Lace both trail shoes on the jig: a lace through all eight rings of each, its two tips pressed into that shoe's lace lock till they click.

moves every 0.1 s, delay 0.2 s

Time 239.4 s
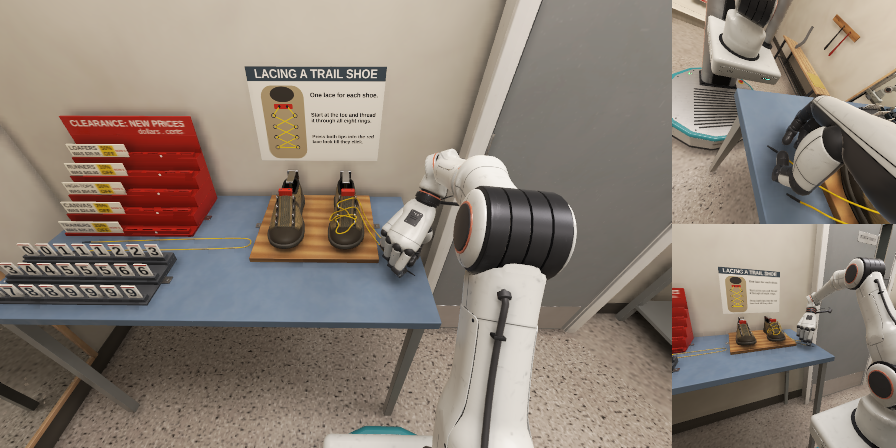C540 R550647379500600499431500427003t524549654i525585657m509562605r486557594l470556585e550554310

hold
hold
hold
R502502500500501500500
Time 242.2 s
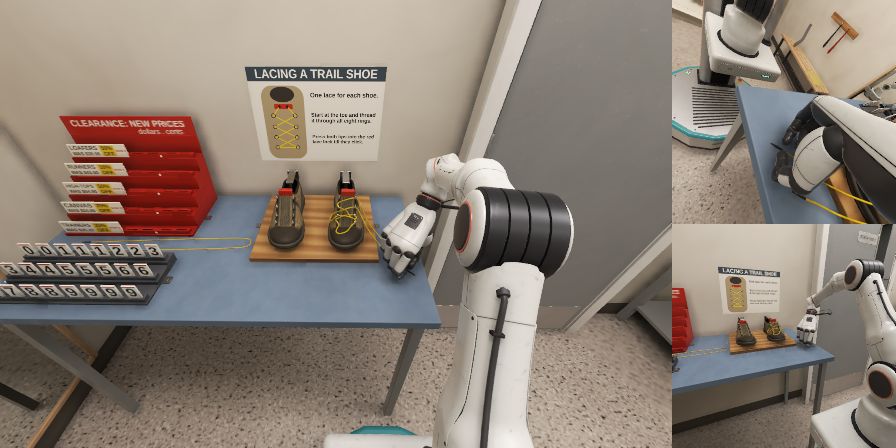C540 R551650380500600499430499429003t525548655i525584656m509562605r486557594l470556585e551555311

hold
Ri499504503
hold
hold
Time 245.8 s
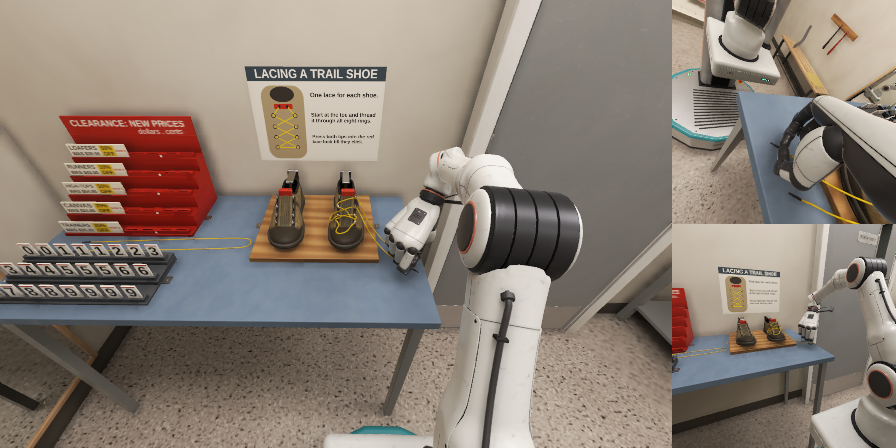C540 R552645379500600499430500429000t525557654i528575656m509564589r485561580l469560572e551554309

R525468472518500499500
R527468471518500499500
R527468471518500500500
R526469472517500500500
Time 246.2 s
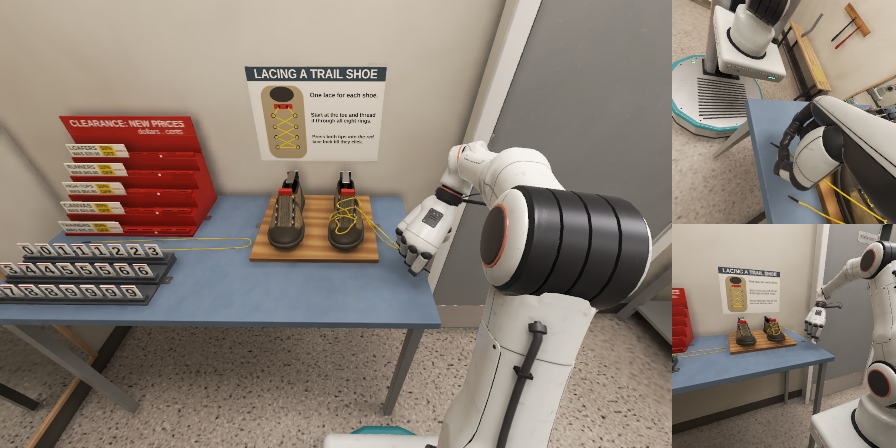C540 R560635371501598520430515430000t525557654i528575656m509564589r485561580l469560572e549542286

R519476480513497498500
R510484490508492495500
R500489501504482490500
R491493510502472484500
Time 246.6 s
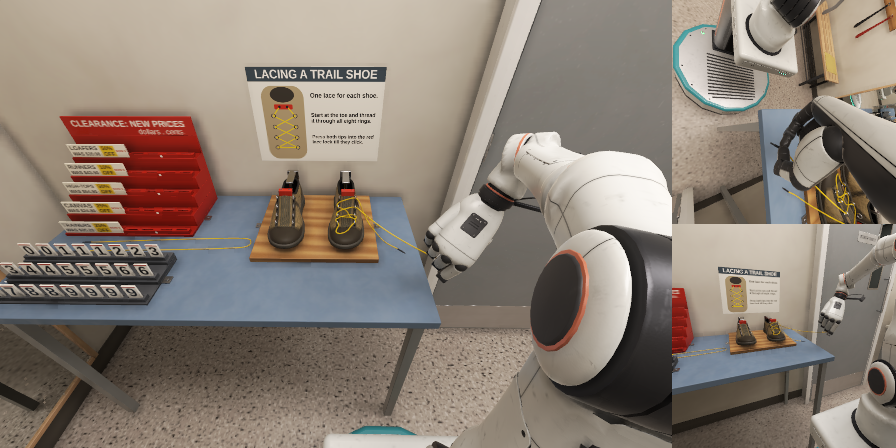C540 R569623363501590543433532433000t525557654i528575656m509564589r485561580l469560572e544537267

R485495517501464480500
R483495520501459478500
R483495522500458478500
R484494524499457477500
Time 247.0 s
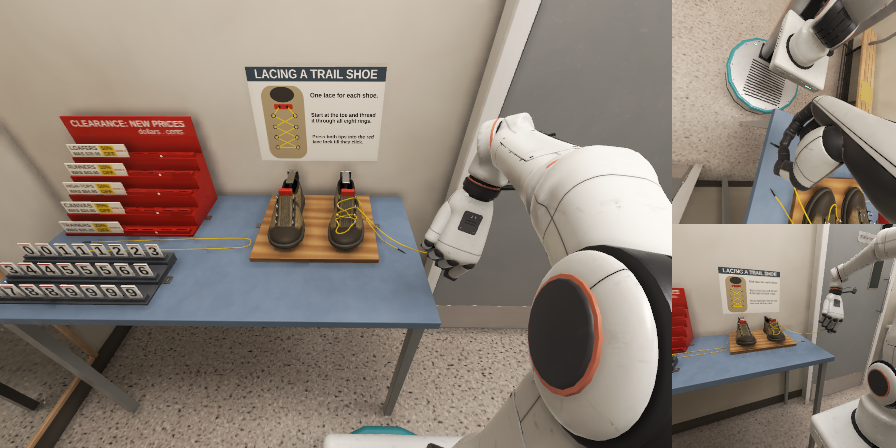C540 R566620368502588548479547414000t525557654i528575656m509564589r485561580l469560572e542537267

R484494526498456477500
R484494527497457478500
R484494529495457478500
R485494530494458478500
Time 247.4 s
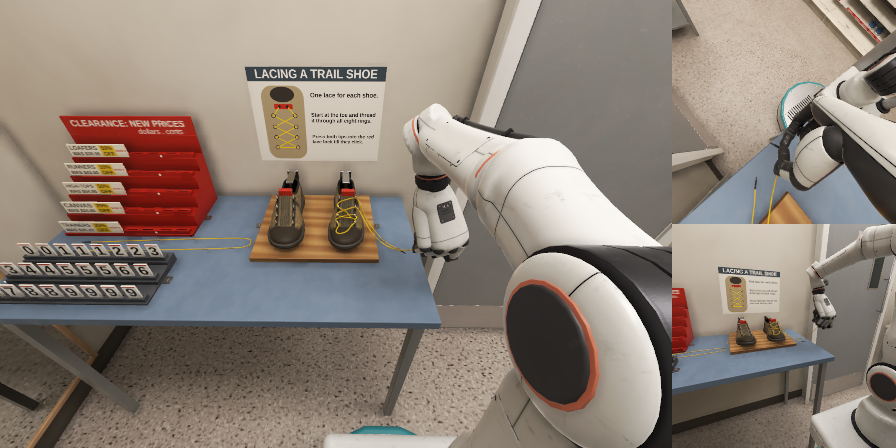C540 R558617379500589546552539424000t525557654i528575656m509564589r485561580l469560572e540538270

R485494531494458478500
R484494531493458478500
R485494532493458479500
R485493532494457480500
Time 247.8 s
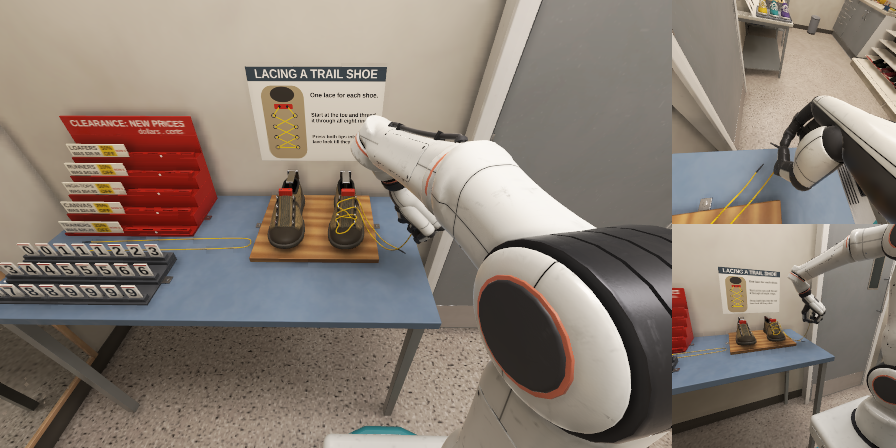C540 R551614392504593537596507473000t525557654i528575656m509564589r485561580l469560572e537538274

R485492533494455481500
R485492532493456483500
R484492534492455484500
R484492533492455485500
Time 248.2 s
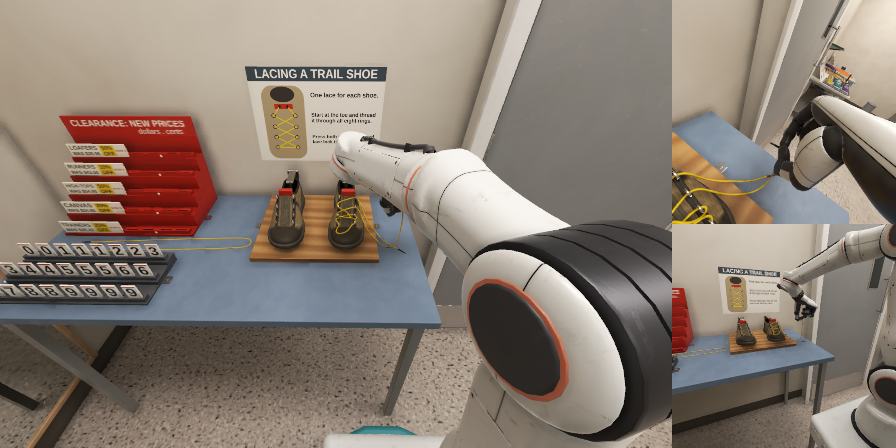C540 R545611406511595529589478539000t525558654i528575656m509564589r485561580l469560572e537538273

R486492530494458487500
R486491527495463489500
R485492520498471491500
R482491513503479493500
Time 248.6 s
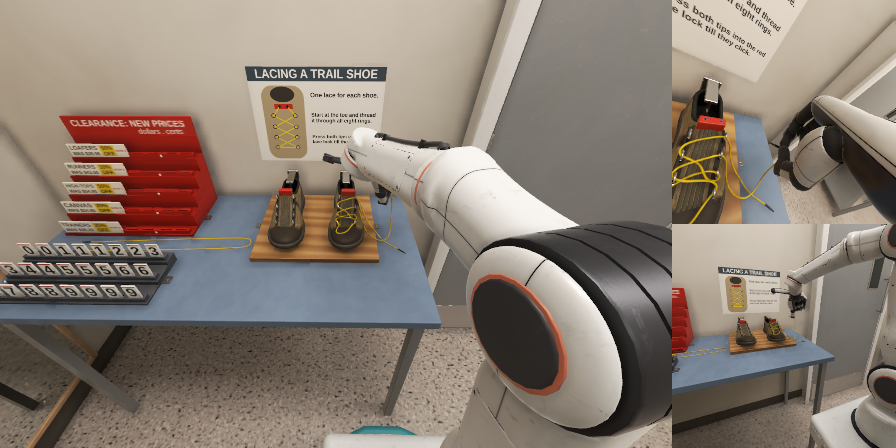C540 R537609420518596523540471587000t525558654i528575656m509564589r485561580l469560572e537538275

R476491505508486496500
R469491498512492498500
R466493494514496499500
R466494493514497499500
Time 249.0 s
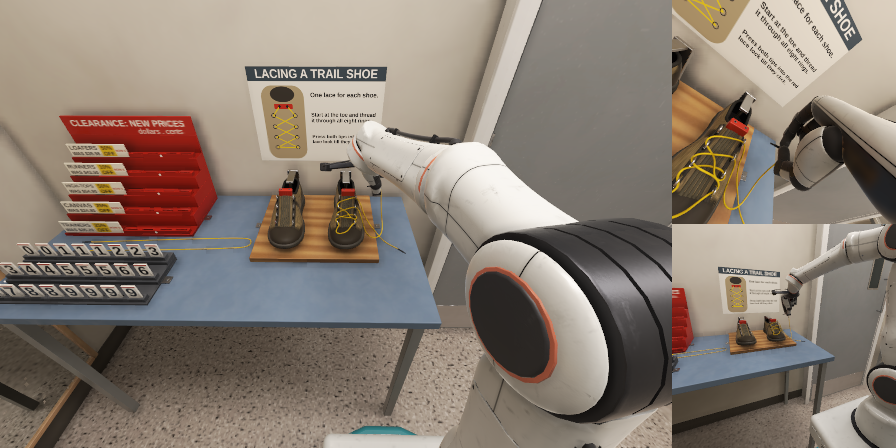C540 R528605425521592533511465593000t525558654i528575656m509564589r485561580l469560572e537538272

R471499494514497499500
R482510495512498499500
R491520497511498499500
R498526499510498499500
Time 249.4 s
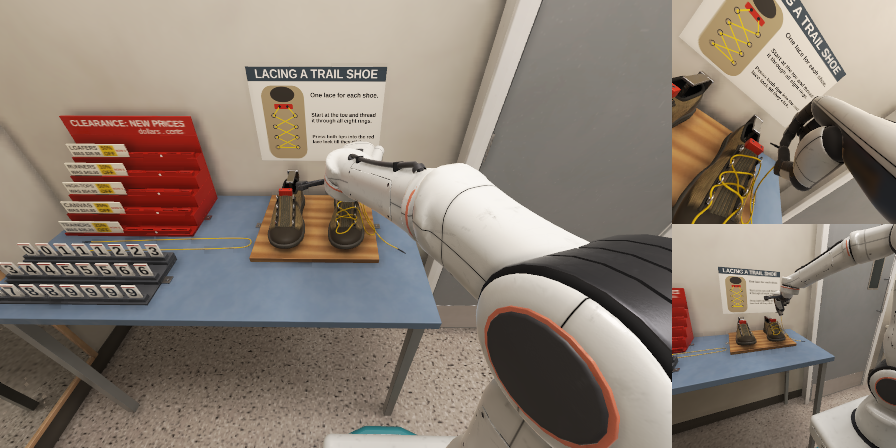C540 R514603424521583552505446584000t525558654i528575656m509564589r485561580l469560572e537538269

R501531499509498499500
R502529500509498500500
R502521502507499500500
R502511506504500500500
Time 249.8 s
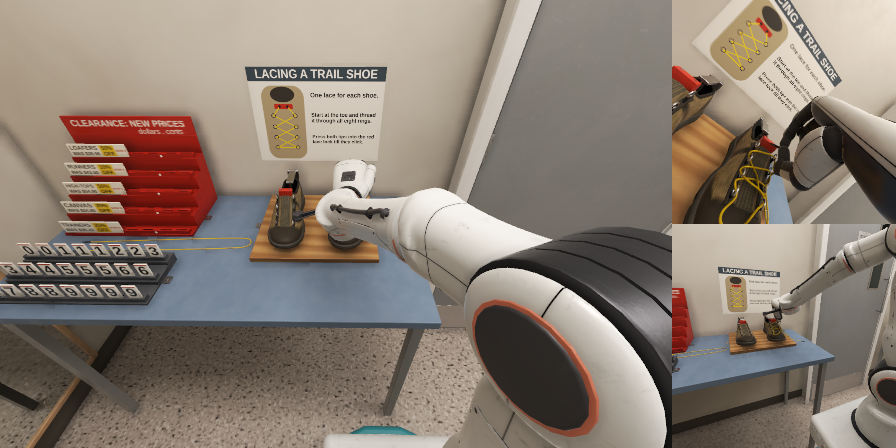C540 R511614424521574564500434575000t525557654i528575656m509564589r485561580l469560572e535538273

R501499512502500500500
R502493512
R502496506
hold
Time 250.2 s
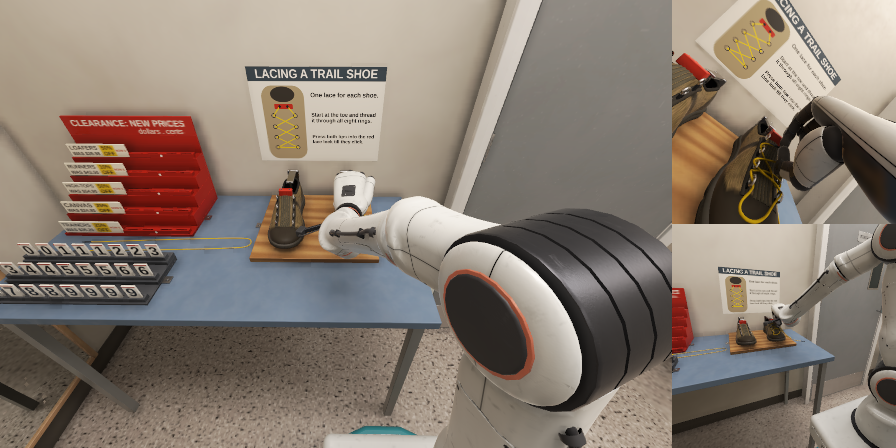C540 R511617428520570569500430571000t525558654i528575656m509564589r485561580l469560572e533539278

hold
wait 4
R499499500
R498500502
hold
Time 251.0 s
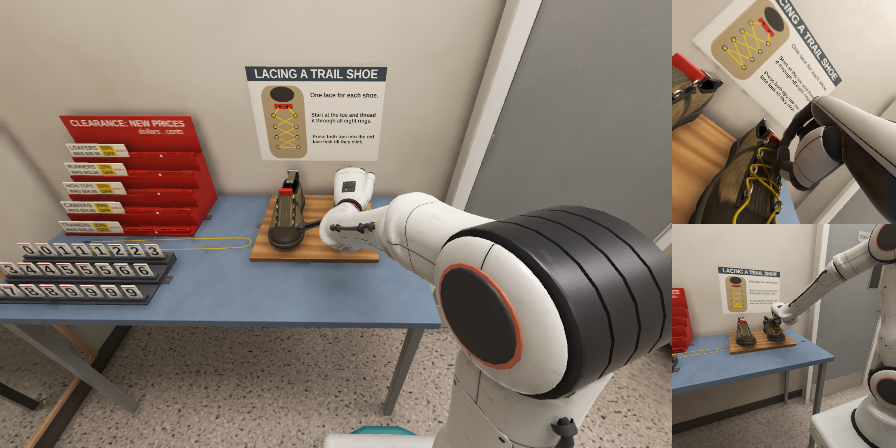C540 R512617429520570569500430571000t525557654i528575656m509564589r485561580l469560572e533539278

R499500500
R497500499
R495501500
R496500500
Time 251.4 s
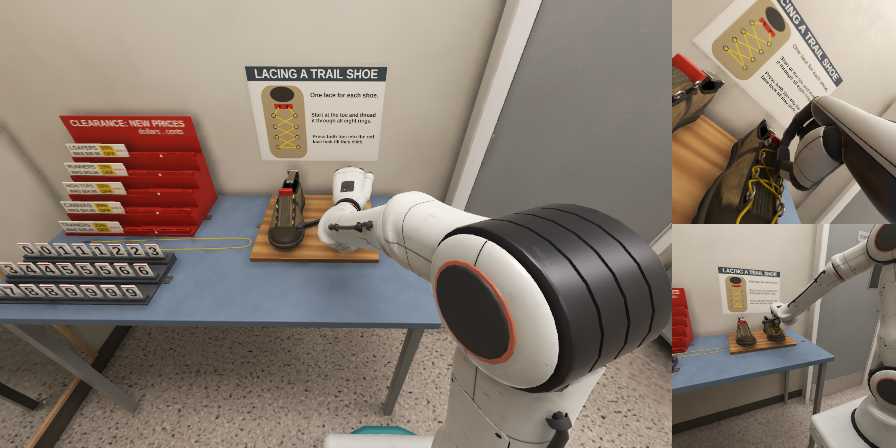C540 R511617429520570569500430571000t525558654i528575656m509564589r485561580l469560572e533540279

hold
hold
hold
hold
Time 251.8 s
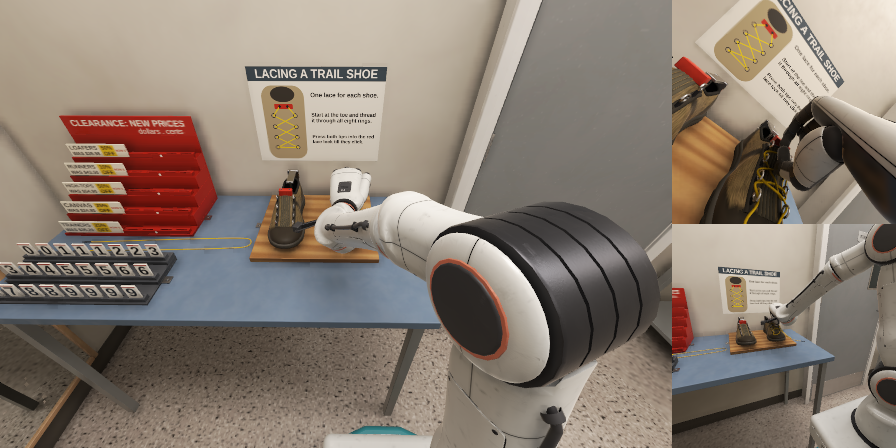C540 R509618430520570569500430571000t525557654i528575656m509564589r485561580l469560572e532540280

R497500500
R493501500
hold
hold
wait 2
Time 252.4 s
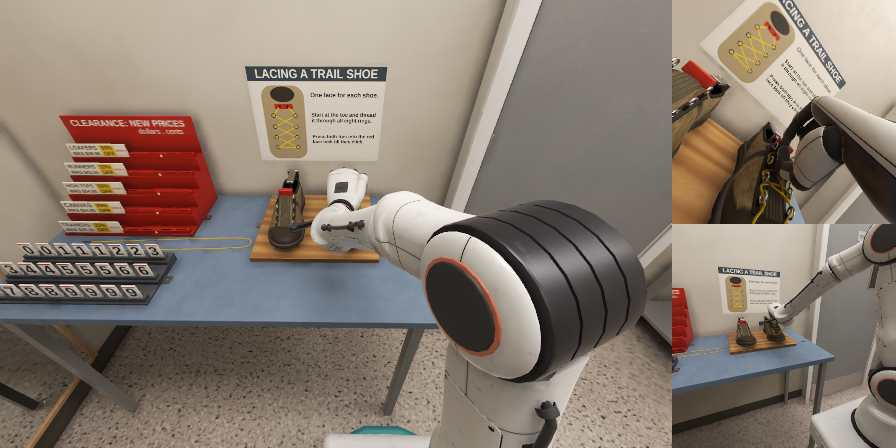C540 R507618430520570569500430571000t525557654i528575656m509564589r485561580l469560572e532540281

hold
R496499500
R493500500
R495500500
hold
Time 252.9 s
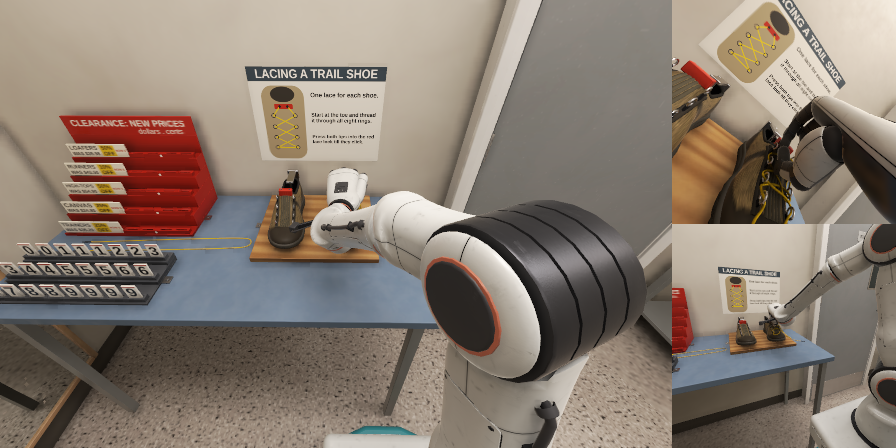C540 R506618430520570569500430571000t525558654i527575656m509564589r485561580l469560572e531540281

hold
Rt503516491i503483490m500499502r500500501l501499501
Rt502506495i501494495m500498507r500498506l501499502
Rt501495500i499505499m499498514r501497511l501498506
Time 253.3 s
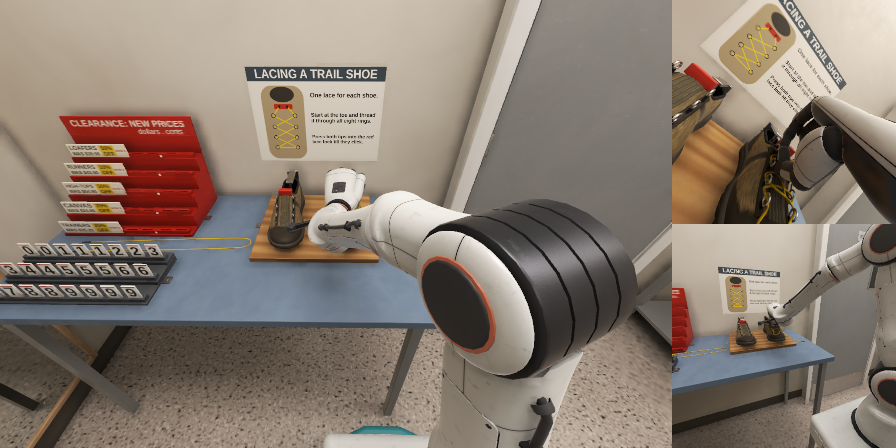C540 R505618430520570569500430571000t524558654i527575657m509564589r485561580l469559572e531540282

Rt501491501i499510500m500499509r500498507l501498507
Rt501490501i498511501m500500504
Rt501491501i499506501m500500503r500500503
Rl500500502
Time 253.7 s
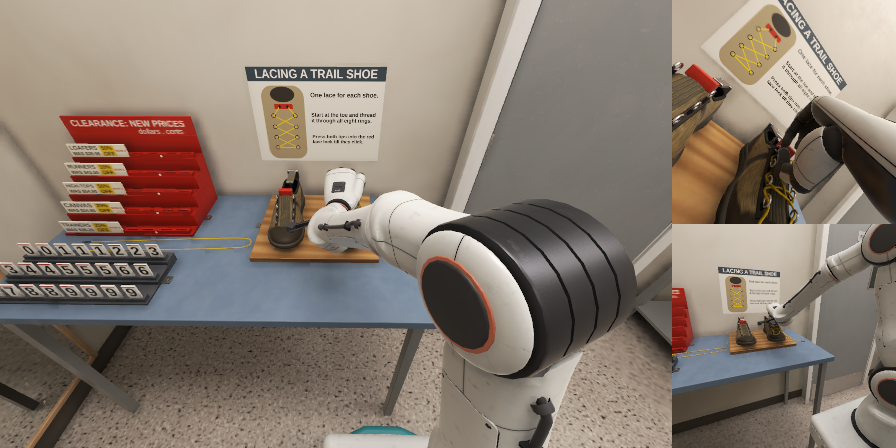C540 R505618430520570569500430571001t524551654i526584656m509562601r486558589l469557580e531540282

Rt502495501m500500503r500500503l500500502
R501498497m500500503r500499502l500500502
R503494493t502497502i500499500r500499502l500500502
R505491490i500499500
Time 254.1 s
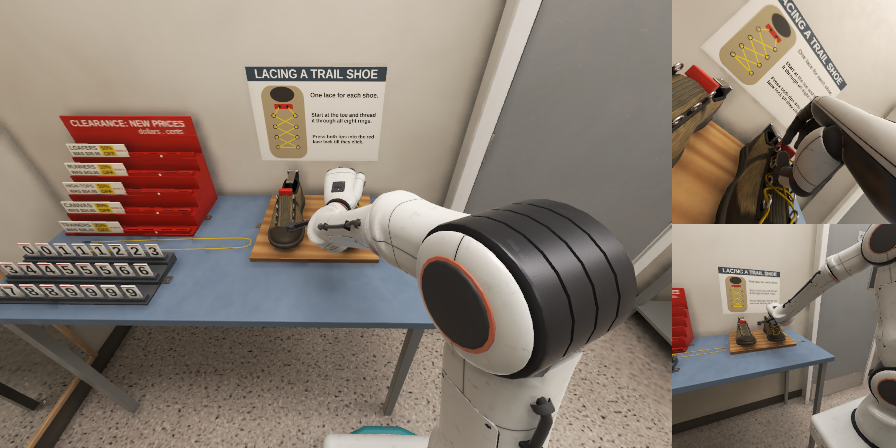C540 R505618430520570569500430571006t524546654i525586657m509561604r486558593l469557582e531540281

R507490491t500501501l501499501
R506493494t499503499l501499501
R503496497t499503499l501499501
hold
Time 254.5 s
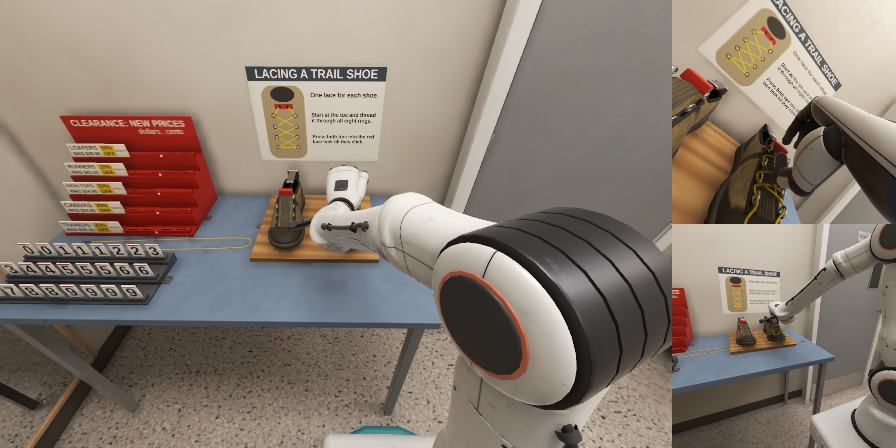C540 R507614427520570569500430571006t525546655i525585657m509561606r486557594l470556584e533539277

hold
Rt500501500
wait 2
R497500500494502500500
R493501502487504501500
R489500502485505501500
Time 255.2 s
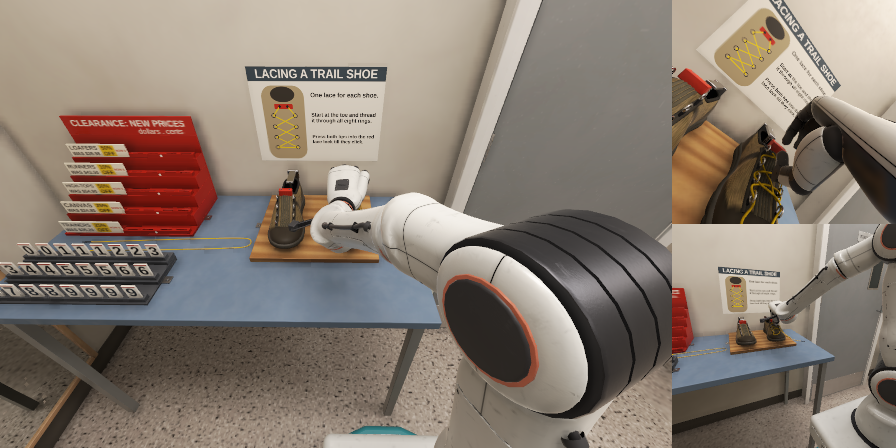C540 R508615427521571567500431572004t524548655i525585657m509561606r486557594l470555584e533539276

R488500502484505500500
R488501502484505500500
R489503503484505501500
R493506504488503501500
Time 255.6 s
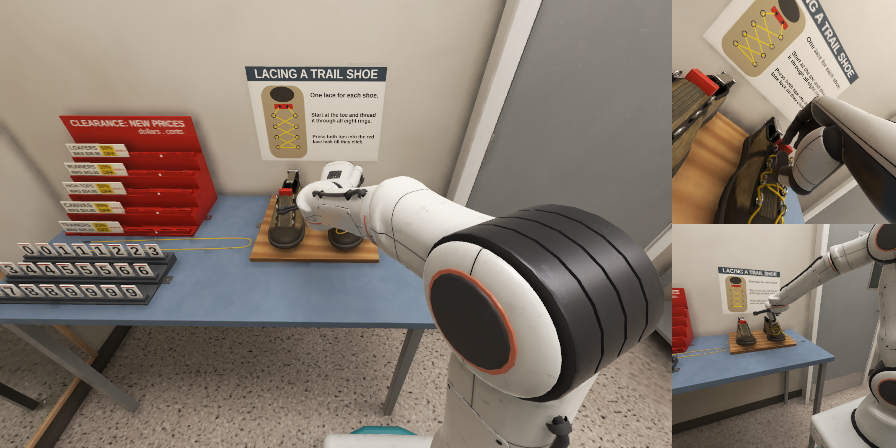C540 R503616427525584548507449586004t524548655i525585657m509561606r486557594l470555584e530540281

R499509506494501500500
R502507505
hold
R502499500
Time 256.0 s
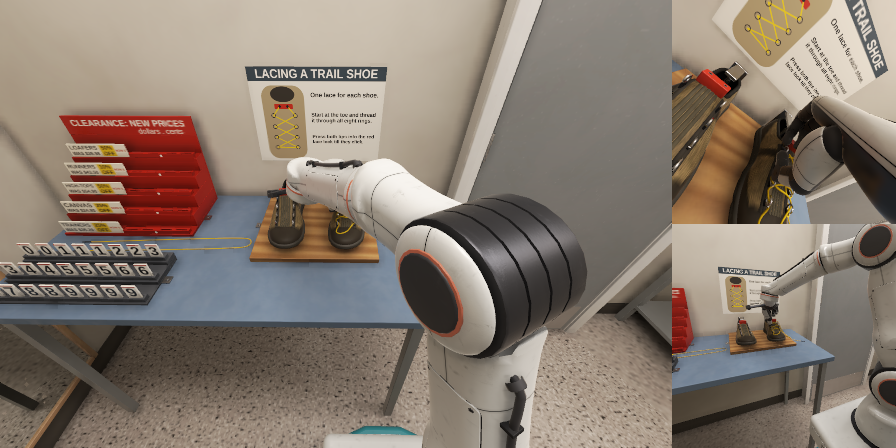C540 R501620429526590534511463592004t524548655i525585657m509561606r486557594l470555584e527542287

hold
R501499499
hold
hold
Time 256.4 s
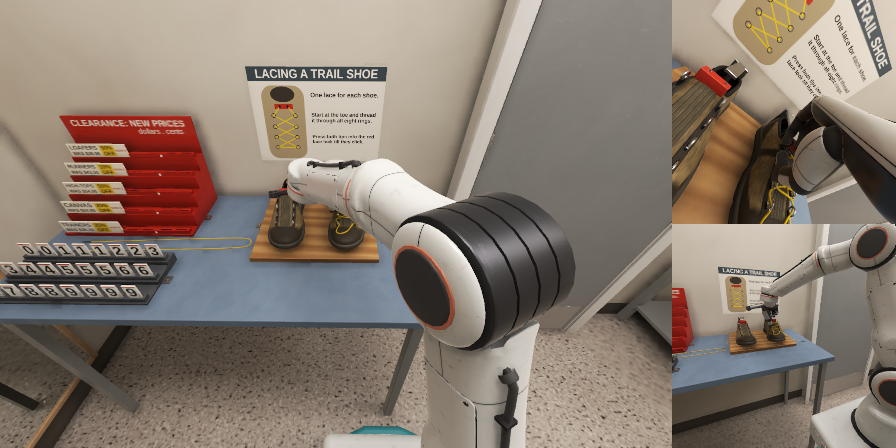C540 R501620429526590534511462592004t524548655i525585657m509561606r486557594l470555584e527543287

hold
R501498501t500504500i500496500
R502497502t500505500i500495500
Ri501495500
Rt500503500i501495500
Rt500503500i501495500
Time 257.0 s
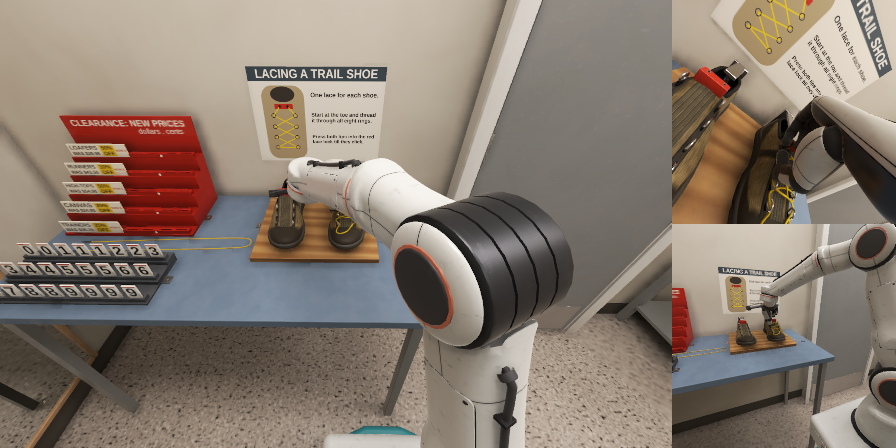C540 R501620430526590534511462592000t524552655i526582657m509561606r486557594l470555584e527543287

Rt500503500i500495500
Rt500504500i500496500
Rt500504500
Rt500501499i500498499
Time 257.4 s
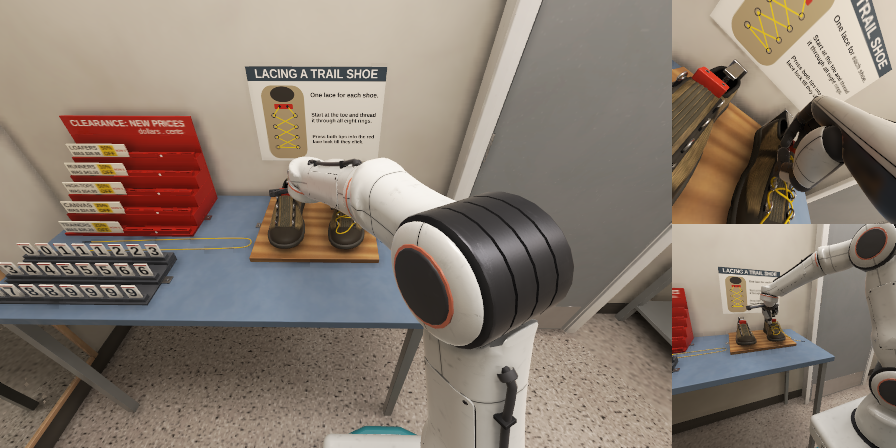C540 R501620430526590534511462592000t524555655i526576657m509561606r486557594l470555584e527543287

Rt500503498i501494497m500500498r500501498l500500498
Rt501506496i502491495m500499495r500500496l501500496
Rt501508496i502490495r500500496l501501496
R500498499500500501500m500500495r500500496l501501496
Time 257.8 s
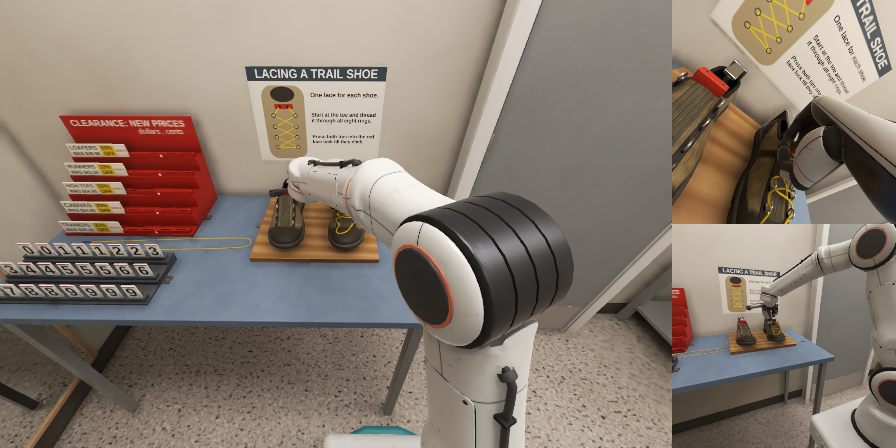C540 R501620430526590534511462592000t524557655i526574657m509561604r486557593l470555583e527543287

R494498500501500503500t501509496m500500495r500500496l501501496
R488498501501500506500m500500495r500500496
R486498502502500507500m500500496r500501496l500501497
R487498502502500506500t501508496i501493495m500500496r500501496l500501497
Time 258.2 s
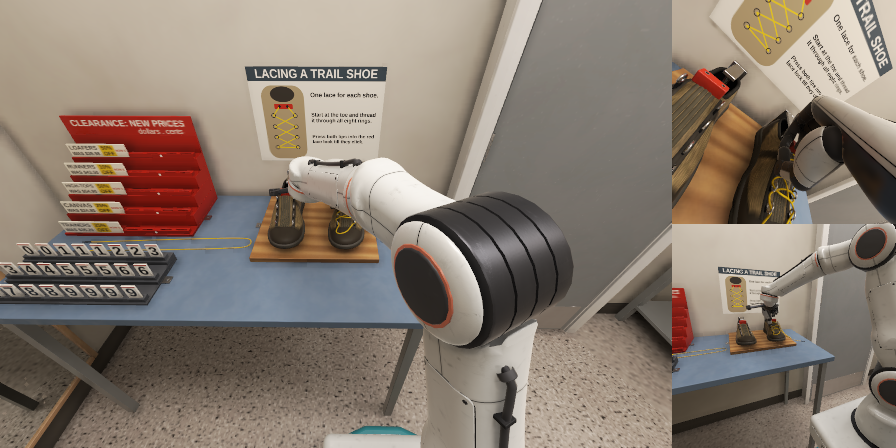C540 R499620430523591535512462592000t524557655i527573657m509561597r486557587l470557578e527543288

R493499500t501505497i501496497m500501497r499501496
Rt501503498i501497498m500502499r499502499l500501500
R501499499m500501502r499501501l500500502
Rt501504498m500500503r500501503l500499503
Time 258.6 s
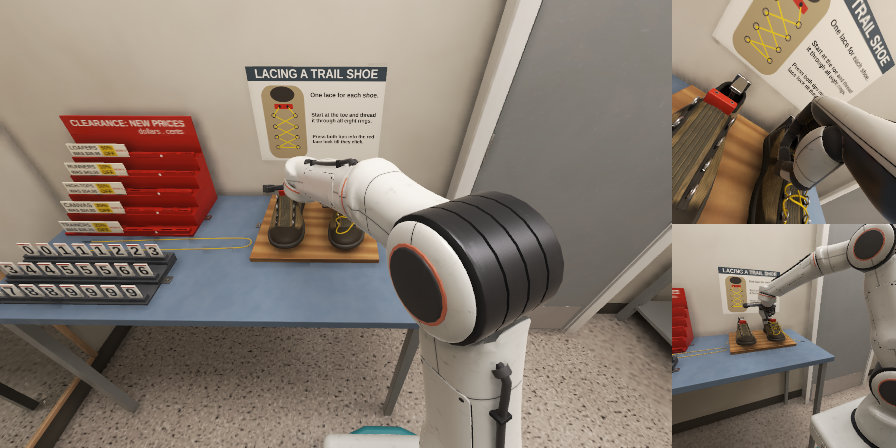C540 R494620431517592536515461591000t524557655i527573657m510562593r486558583l470558575e527543288

hold
Rm499500502r500500502
hold
hold
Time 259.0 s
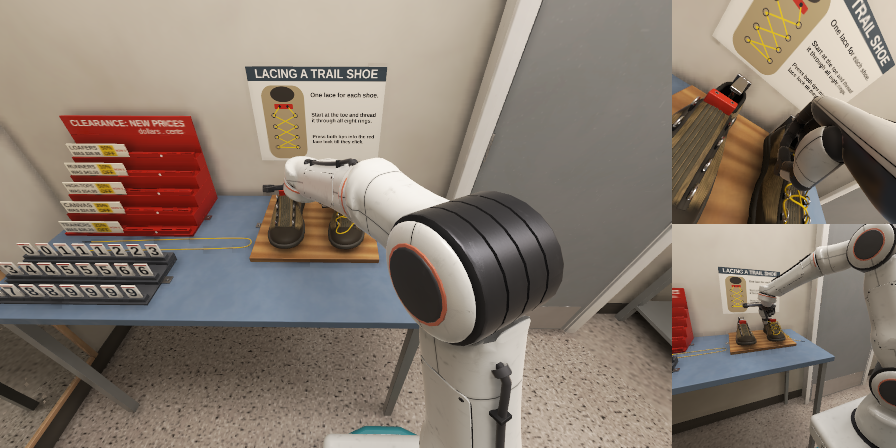C540 R494620431517592536515461591000t524557655i527573657m509562596r486559586l469557578e527543288

R498499493496490500500
R496498487493481499500
R496495486493479499500
R496496488494482500500
R496496490495485501500
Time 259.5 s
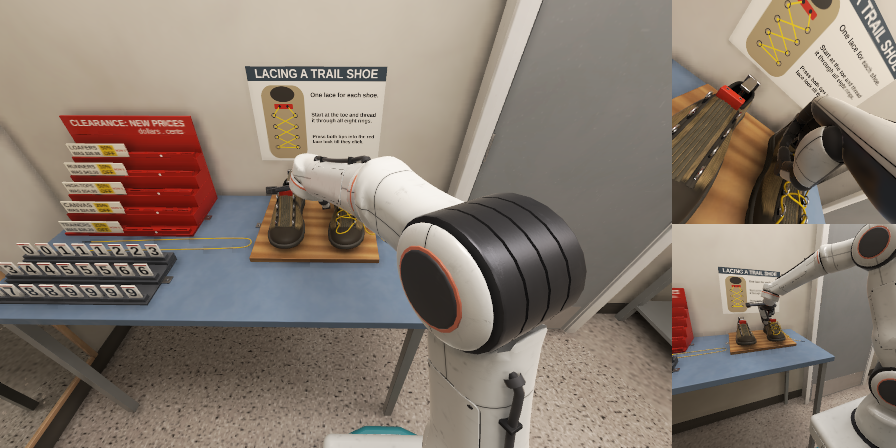C540 R493620428513594532498468595000t524557655i527573657m509562596r486559586l469557578e530541284

R497497491495486500500
R497497491495486500500
R497497492495486500500
R497496491496486500500
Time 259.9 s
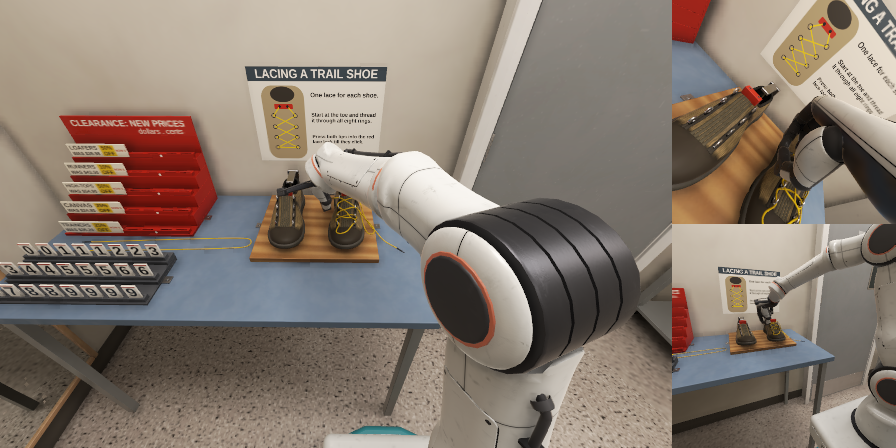C540 R490620423508596527475476594000t524557655i527574657m509562596r486559586l469557578e533540282

R496497490495486501500
R495497489494485501500
R495498489494483500500
R495498489494483500500
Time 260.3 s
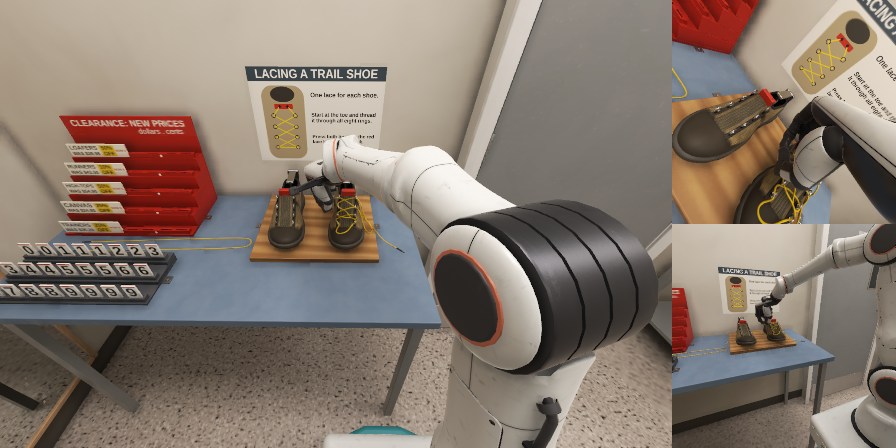C540 R488619419504598521455483588000t524557655i527574657m509562596r486559586l469557578e534540282

R495500486494482500500
R496503479494479500500
R496508472494479500500
R498512468496482500500
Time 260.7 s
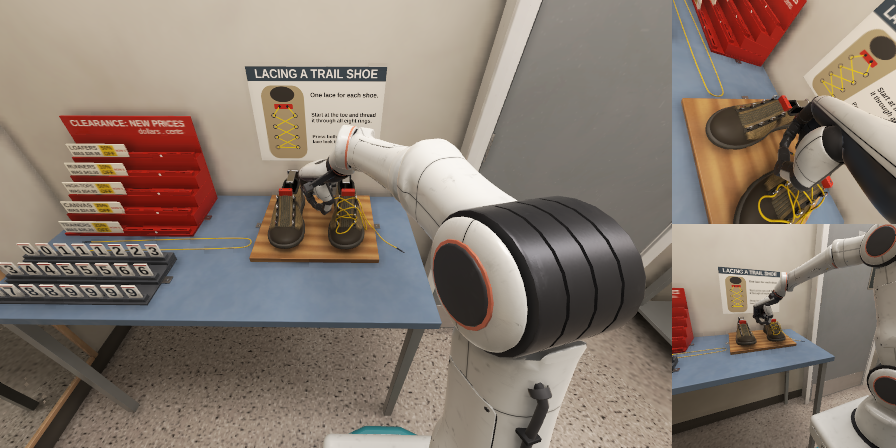C540 R486620413501599513433491574000t524557655i527574657m509562596r486559586l469557578e535541285

R500517464497484499500
R501520460498485499500
R502523459498485500500
R502523458498485500500
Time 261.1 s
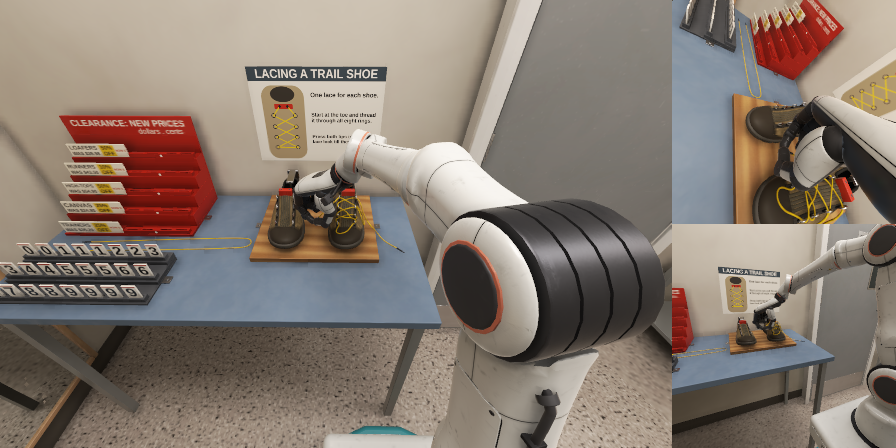C540 R485626399501600509416496554000t524557655i527574657m509562596r486559586l469557578e536540280

R501522459498487499500
R498521460497489499500
R496519462495492500500
R493517466494496500500
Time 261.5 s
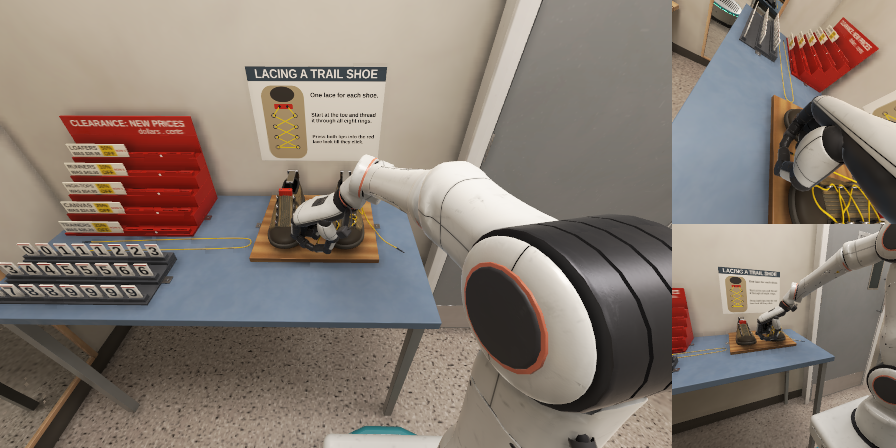C540 R486636382500600509407497536000t524557655i527574657m509562596r486559586l469557578e537538273

R493515472494499500500
R495514481
R499513493497500500500
R501515502
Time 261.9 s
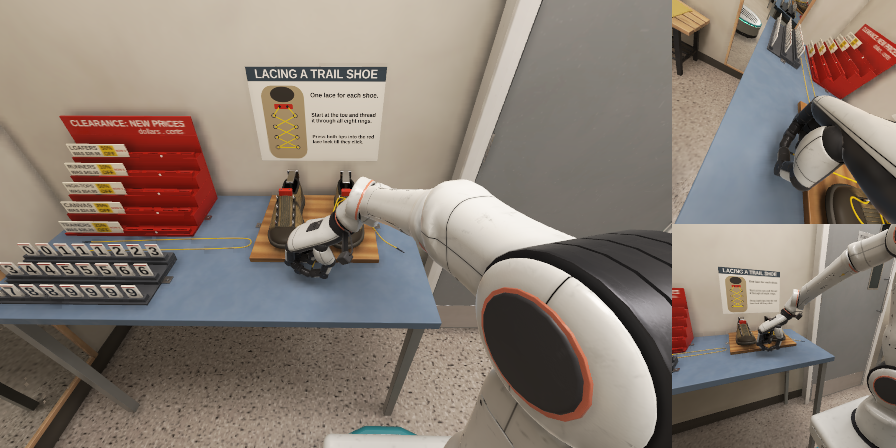C540 R483644368500600502405500531000t524557655i527574657m509562596r486559586l469557578e538538270

R502512506
R502506503
hold
hold
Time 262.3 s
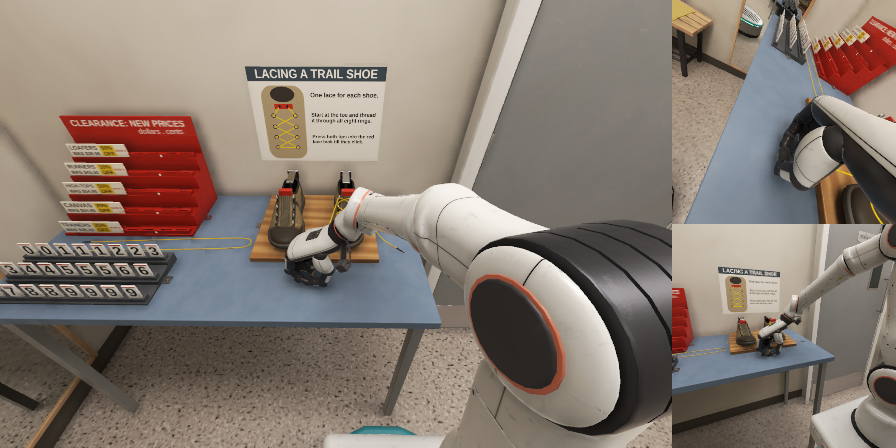C540 R483650369500600499405500531000t524557655i527574657m509562596r486559586l469557578e537538275

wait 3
Rt502503499i500497499m500500501l501500501
Rt501501499i500499499
Rt500499500i500501500m500500499l500500499
Rm500500499l500500499
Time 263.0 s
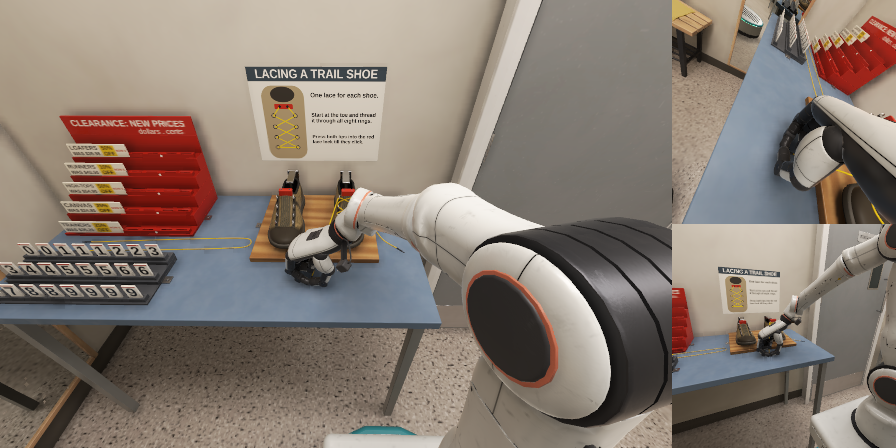C540 R483650369500600500405500531000t524557655i527574657m509562597r486559586l469557578e537538275

Rt500498500i500502500
Rt500497500i500503500
Rt500494500i499507500m500500501r500500501l500500501
Rt500493500i498512501m500500503r500500503l500500502
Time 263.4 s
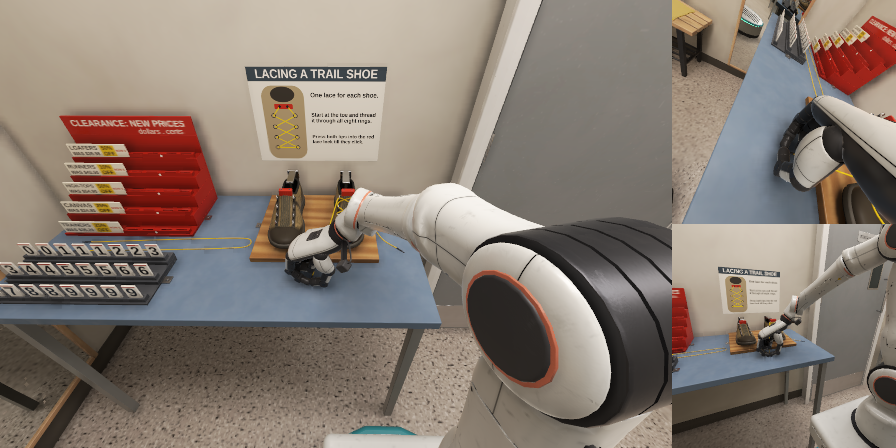C540 R483650369500600500405500531000t525555655i527575656m509562596r486559586l469557578e537538275

Rt500496500i498512501m500500507r500498504l501498504
Rt500498500i498509501m500500507r500498504l501498504
Ri498506500m500499504r500500503l501499503
R502495500500502500500i499503501m500500503r500500503l501500502
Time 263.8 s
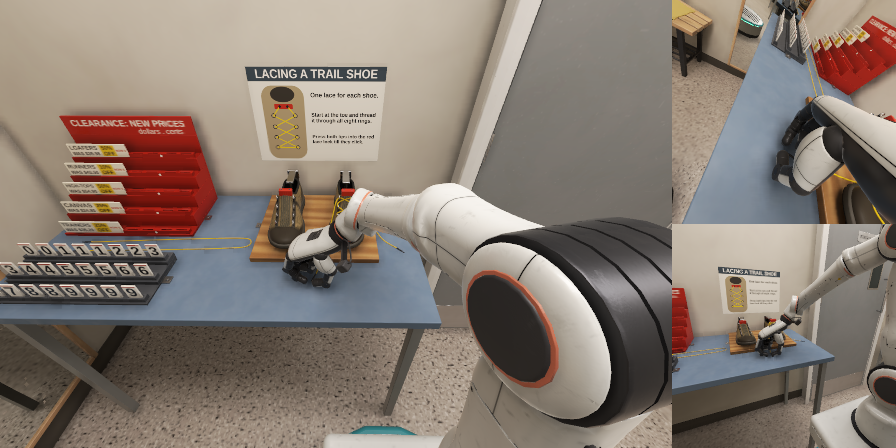C540 R483650369500600500405500531004t524549655i526586656m509562601r486557590l469555581e537538275

R504489501499506500500i499501501l501501502
R508489503499516499500i500497500
R512493504498526498500i501495499
R513495504497530497500
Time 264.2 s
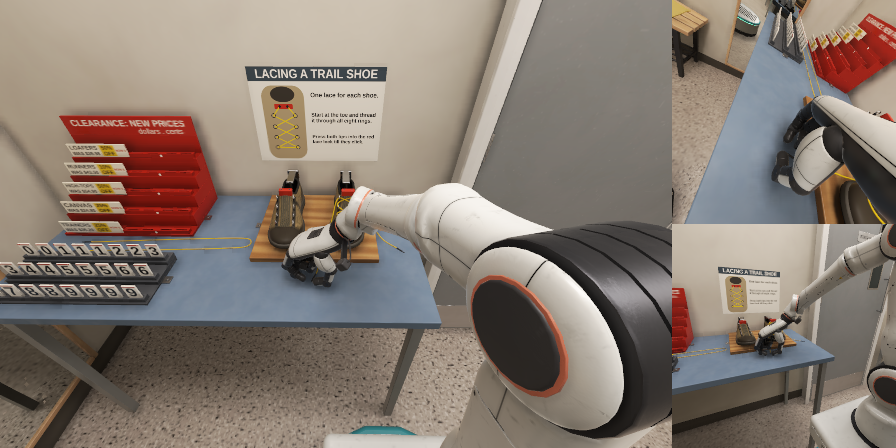C540 R484647369500600499407501538006t524548655i524590657m509561605r486557593l470555584e538538271

R512496505497528497500i500497500
R511496505498525498500i500498500
R512497504499523497500
R512497503499523497500
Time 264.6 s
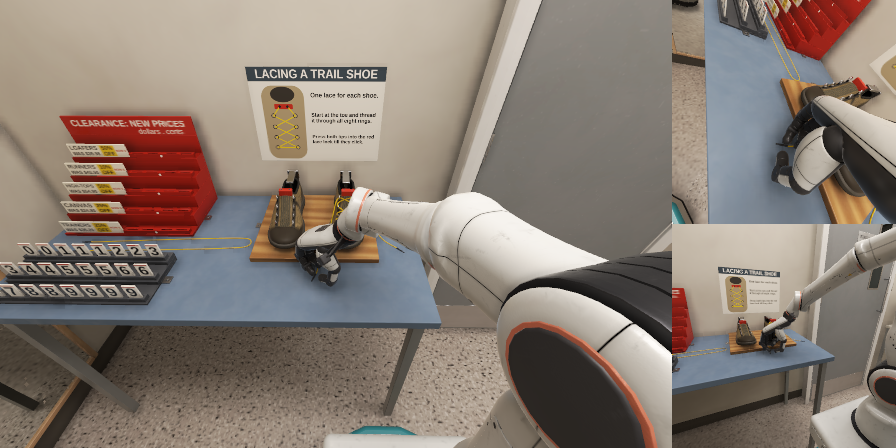C540 R489645371502600493432506573004t524548655i525586657m509561605r486557594l470556584e539537264

R511496504499523497500
R511496504499524497500
R511497504499524498500
R511497504500524498500
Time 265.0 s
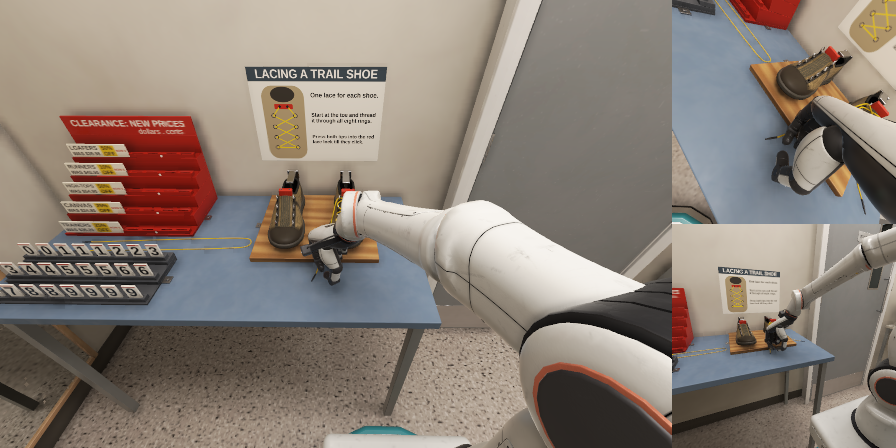C540 R494644373501599490462510592003t524548655i525585657m509561605r486557594l470556584e540537260

R512497504500525497500
R512496504501527497500
R513496505501527497500
R514496505502530498500
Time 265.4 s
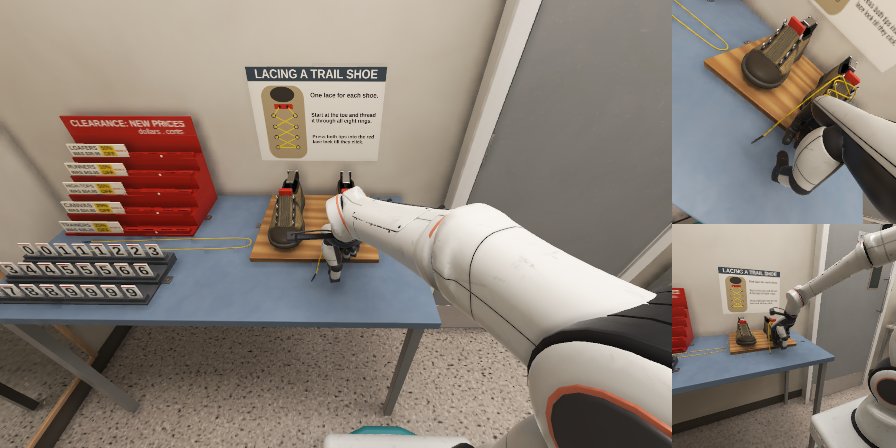C540 R499643375498599489500511599003t524548655i525585657m509561605r486557594l470556584e540537260

R515496506503535498500
R516496506504537497500
R518495506505542497500
R519495507506547498500
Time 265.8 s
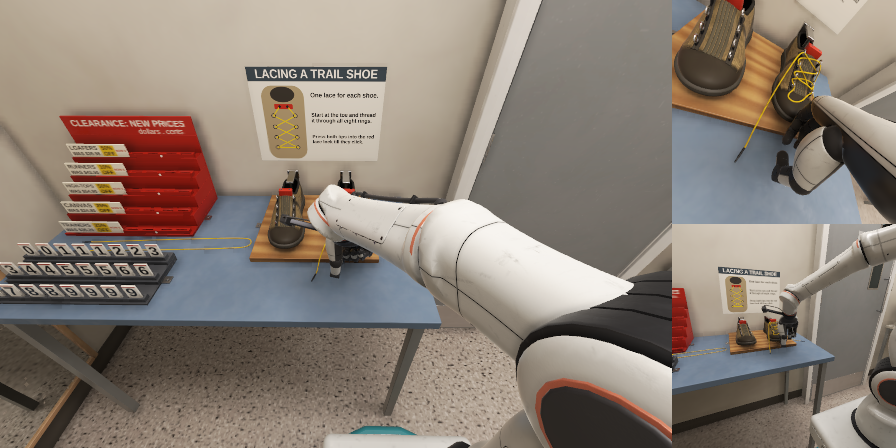C540 R505641378494600495547507588003t524548655i525585657m509561605r486557594l470556584e538537264

R520495508507549500500
R520495508507548502500
R520495508507549505500
R519496508508548507500
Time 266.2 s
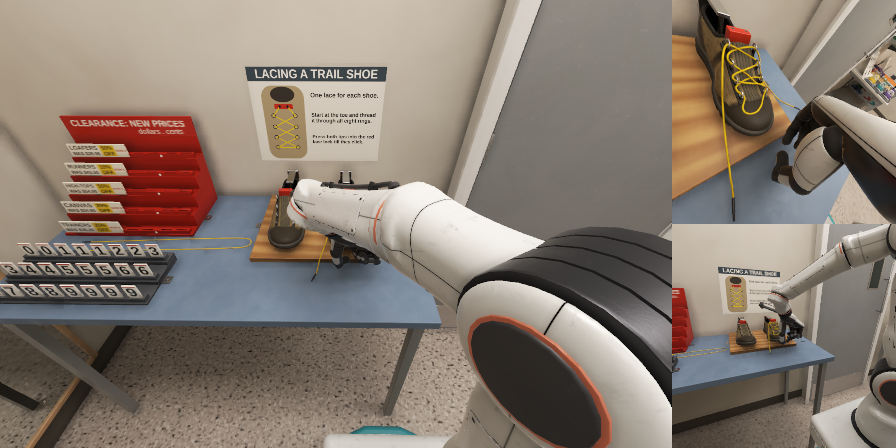C540 R514639382494599510593502536003t524548655i525585657m509561605r486557594l470556584e532539275

R519496509508547509500
R520495509509547511500
R520495509509547513500
R519495509508546514500
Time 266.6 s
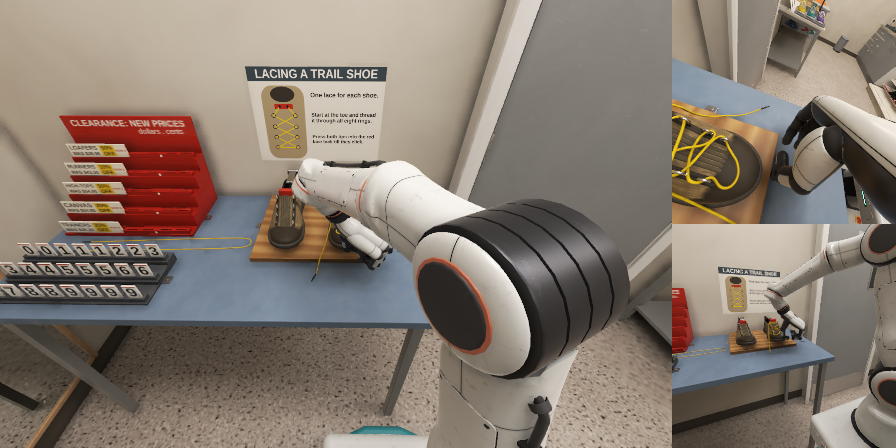C540 R522636387494596528593516466003t524548655i525585657m509561605r486557594l470556584e531541285

R520494510506546516500
R521493510504546517500
R521493511503545519500
R521493511502544520500
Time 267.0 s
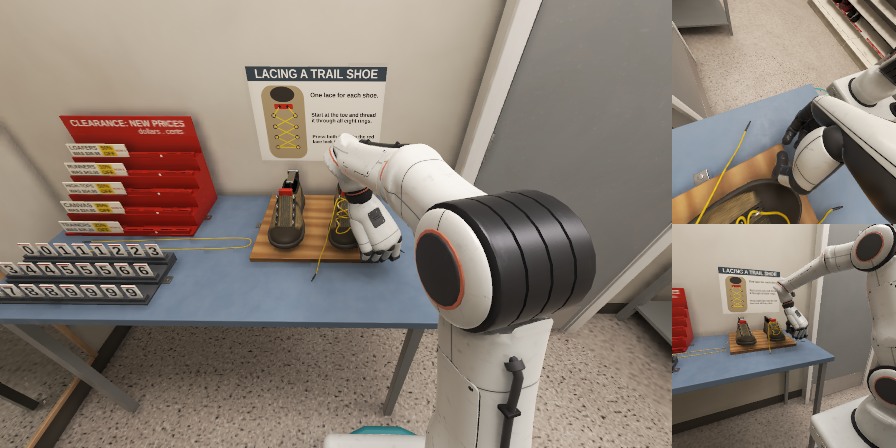C540 R531634392499591542542539418003t524548655i525585657m509561605r486557594l470556584e534544292

R523492512502545522500
R522493512501542522500
R520494511499538519500
R516498510495531515500
